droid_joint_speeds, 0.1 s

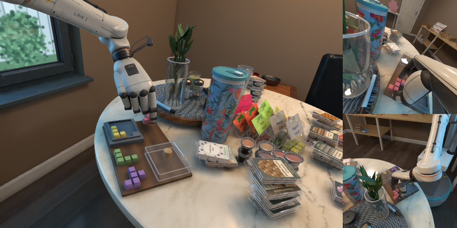R joints -14 34 77 -68 102 109, 696 3 59, 23 -8 -97, -38 -92 -1, 27, tips 22 34 176, 21 103 178, 9 62 93, -14 58 83, -30 57 75. Torso joints 322. Camera 268 -424 401, 70 53 -49, 65 -75 11

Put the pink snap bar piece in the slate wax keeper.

[-0.06, -0.51, 0.65, 0.06, -0.70, -0.04, 0.91, 0.000, 0.000, 0.000, 0.000, 0.000, 0.000, 0.000, 0.000, 0.000, 0.000, 0.000, 0.000, 0.000, 0.000, 0.000, 0.000]
